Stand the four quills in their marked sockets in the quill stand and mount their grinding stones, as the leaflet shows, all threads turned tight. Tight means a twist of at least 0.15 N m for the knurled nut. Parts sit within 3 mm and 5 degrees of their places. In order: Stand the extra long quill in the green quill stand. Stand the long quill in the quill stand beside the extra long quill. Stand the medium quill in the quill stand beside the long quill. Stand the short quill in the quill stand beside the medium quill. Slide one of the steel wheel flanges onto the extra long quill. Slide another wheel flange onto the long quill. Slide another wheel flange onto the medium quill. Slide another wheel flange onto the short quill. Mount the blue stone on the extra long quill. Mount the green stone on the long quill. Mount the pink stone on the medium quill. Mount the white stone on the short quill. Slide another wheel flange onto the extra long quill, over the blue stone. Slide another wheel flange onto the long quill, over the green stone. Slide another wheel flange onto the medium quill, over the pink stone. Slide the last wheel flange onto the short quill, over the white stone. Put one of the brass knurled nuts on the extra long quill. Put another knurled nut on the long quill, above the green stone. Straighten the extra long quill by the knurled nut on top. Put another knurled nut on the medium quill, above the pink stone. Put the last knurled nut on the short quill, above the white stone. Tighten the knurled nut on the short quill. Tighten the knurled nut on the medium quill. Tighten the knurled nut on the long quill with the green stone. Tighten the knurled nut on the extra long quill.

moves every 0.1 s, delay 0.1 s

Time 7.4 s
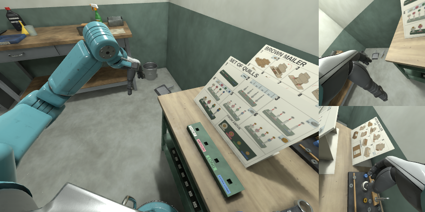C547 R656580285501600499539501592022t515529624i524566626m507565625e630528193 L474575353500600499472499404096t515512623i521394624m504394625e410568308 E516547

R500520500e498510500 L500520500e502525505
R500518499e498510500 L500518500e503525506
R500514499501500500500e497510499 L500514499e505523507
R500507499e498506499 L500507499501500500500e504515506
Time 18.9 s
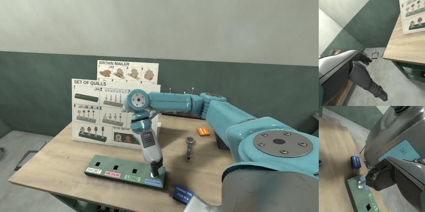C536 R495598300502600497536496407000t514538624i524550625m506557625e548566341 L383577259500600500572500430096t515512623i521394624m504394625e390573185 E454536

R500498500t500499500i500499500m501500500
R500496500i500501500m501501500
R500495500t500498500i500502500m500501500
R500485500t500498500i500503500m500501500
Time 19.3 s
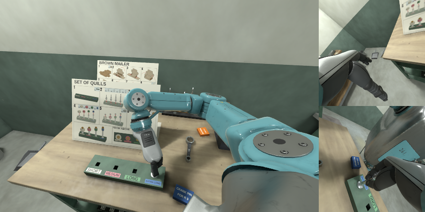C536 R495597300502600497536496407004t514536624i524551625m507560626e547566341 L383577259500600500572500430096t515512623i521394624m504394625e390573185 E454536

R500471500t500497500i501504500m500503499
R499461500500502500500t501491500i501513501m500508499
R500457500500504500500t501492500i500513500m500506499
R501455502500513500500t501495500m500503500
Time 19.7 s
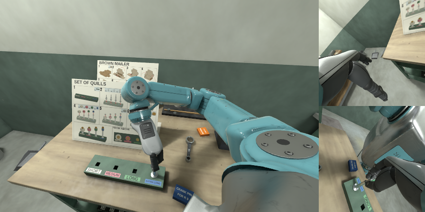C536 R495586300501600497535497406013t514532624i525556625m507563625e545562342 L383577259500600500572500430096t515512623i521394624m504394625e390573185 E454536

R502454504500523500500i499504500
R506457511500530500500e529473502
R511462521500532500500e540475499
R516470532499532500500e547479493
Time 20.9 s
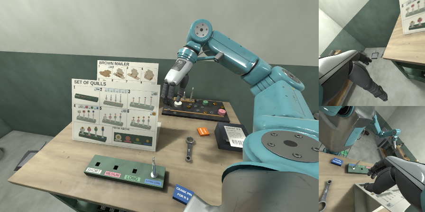C536 R515558342498600498419497441024t515527624i524566625m507566625e591539328 L383577259500600500572500430096t515512623i521394624m504394625e390573185 E454536

R524505549501531499500
R524505549501532499500
R523505549501532500500
R523506549501531500500e504500497
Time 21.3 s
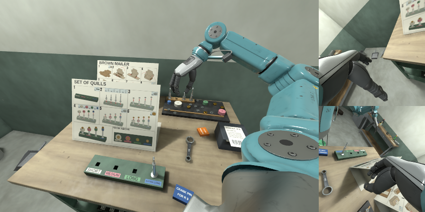C536 R526560364498600499401498484024t515527624i524566625m507566625e596536323 L383577259500600500572500430096t515512623i521394624m504394625e390573185 E454536

R523506550501531499500
R522505550500532499500
R523505549500532499500
R523505549501532500500
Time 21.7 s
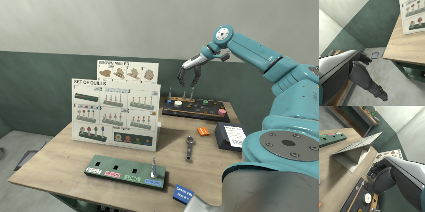C536 R536562385499600499405499530024t515527624i524566625m507566625e596537324 L383576259500600500572500430096t515512623i521394624m504394625e390573185 E454536

R522505550501531500500
R521507549501531499500
R520509548500532499500
R518513545500532499500
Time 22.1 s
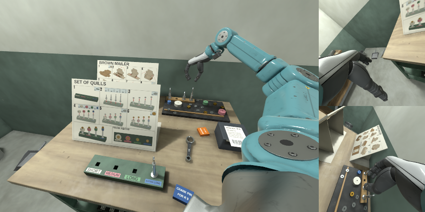C536 R546565405499600500428499570024t515527624i524566625m507566625e590540329 L383576259500600500572500430096t515512623i521394624m504394625e390573185 E454536

R516518541501531499500
R513524534501531499500
R510529526500532499500
R505532516500532499500
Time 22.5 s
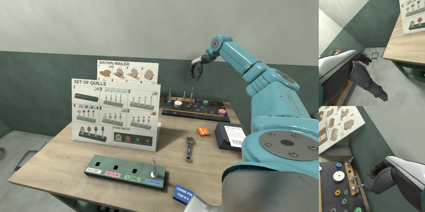C536 R554573421499600499468501595024t515527624i524566625m507566625e583544334 L383576259500600500572500430096t515512623i521394624m504394625e390573185 E454536

R500533508501531499500
R498533503501522500500
R498533500501510500500
R499531500
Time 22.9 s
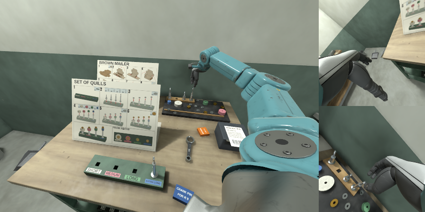C536 R555585425500600500503500600024t515527624i524566625m507566625e583546334 L383577259500600500572500430096t515512623i521394624m504394625e390573185 E454536

R499529500
R499520500
hold
R500501499
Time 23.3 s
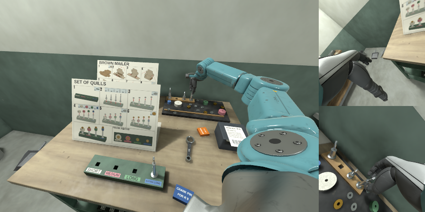C536 R555597425500600500505500600024t515527624i524566625m507566625e583548333 L383576259500600500572500430096t515512623i521394624m504394625e390573185 E454536

hold
Rt500501500i500499500m500499500
R500507500t500505500i500495500m500495500
R501515500i500495500
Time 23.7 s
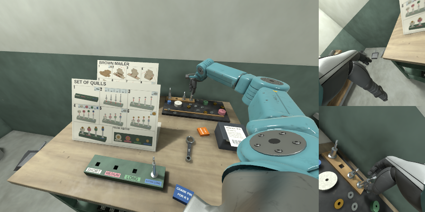C536 R555597424500600500505500600024t515527624i524566625m507566625e583548333 L383576259500600500572500430096t515512623i521394624m504394625e390573185 E454536

R501516500i500495500m500495500
R500509500t500503500i500495500m500495500
Rt500503500i500495500m500495500
Rt500503500i500494500m500495500
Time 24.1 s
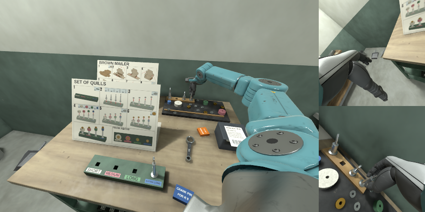C536 R555602424500600500505500600011t515533624i524559626m507559625e583549333 L383577259500600500572500430096t515512623i521394624m504394625e390573185 E454536

Rt500501500i500494500m500495500
Ri500498499m500499499
Rt501508498i499497498m499497498
Rt501515495i498496497m499496497
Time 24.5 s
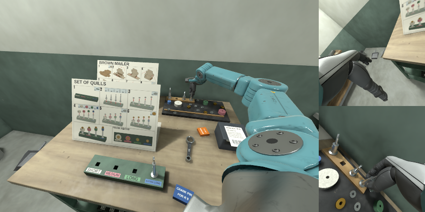C536 R555602424500600500505500600008t515532625i524555626m507556625e583549333 L383577259500600500572500430096t515512623i521394624m504394625e390573185 E454536

Rt502516495i498494498m499494497
Rt501515495i498493498m500493497
R500490500500499500500i499492497
R500477500500496500500
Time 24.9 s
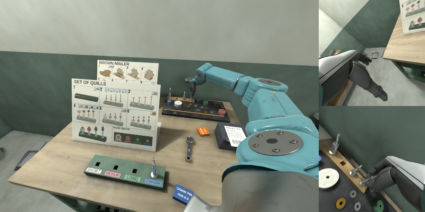C536 R555602424500600500505500600005t515536624i523556626m506556625e583549333 L383576259500600500572500430096t515512623i521394624m504394625e390573185 E454536

R498467492500487500500
R495463481499477500500
R490470469500471500500
R486481457500469500500
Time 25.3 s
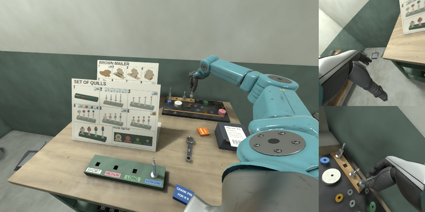C536 R553588419500600500481500598005t515536624i524555625m507556625e590542329 L383576259500600500572500430096t515512623i521394624m504394625e390573185 E454536

R484492449499468500500e528475473
R484497446499468501500
R483500445499469501500
R483501445499469501500
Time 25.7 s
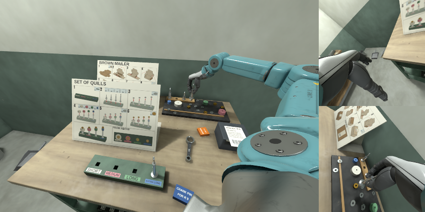C536 R547585401501600501444500583005t515536624i524555625m507556625e599534320 L383577259500600500572500430096t515512623i521394624m504394625e390573185 E454536

R481500445499468501500
R480500446499468500500
R478501447499468500500
R476501448498469500500
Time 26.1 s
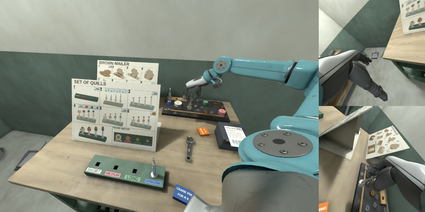C536 R539585375501600501410500544005t515536624i524555625m507556625e605529311 L383577259500600500572500430096t515512623i521394624m504394625e390573185 E454536

R473500449498469500500
R471500451499468500500
R468500452499468501500
R466500453499468501500
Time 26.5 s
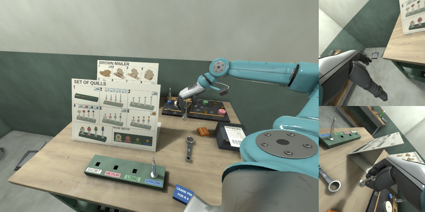C536 R527585354500600501400500500005t515536624i524555625m507556625e605531312 L383577259500600500572500430096t515512623i521394624m504394625e390573185 E454536

R464500455499469500500
R462500457499469500500
R461500459499469500500
R460500460499469500500
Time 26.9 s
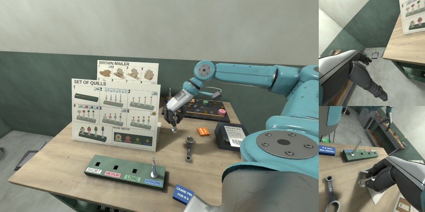C536 R514585337500600500408500461005t515536624i524555625m507556625e599536320 L383577259500600500572500430096t515512623i521394624m504394625e390573185 E454536

R458500462500469500500
R457500462500469501500e442526536
R458500463499469501500
R459500463499469500500
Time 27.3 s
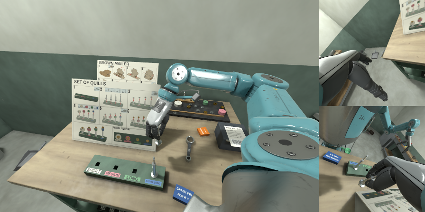C536 R494585319500600500440500420005t515536624i524555625m507556625e572549339 L383576259500600500572500430096t515512623i521394624m504394625e390573185 E454536

R461505465500469500500
R465510469500470501500
R476517478500474501500
R488523488500479500500
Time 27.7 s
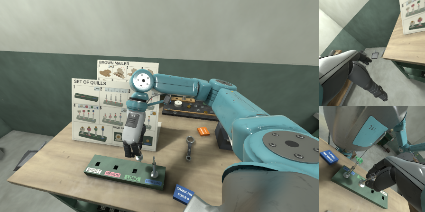C536 R479588305500600500481500402005t515536624i524555625m507556625e545557344 L383576259500600500572500430096t515512623i521394624m504394625e390573185 E454536

R496518496500488500500
R499508499
R500501500500499501500
hold
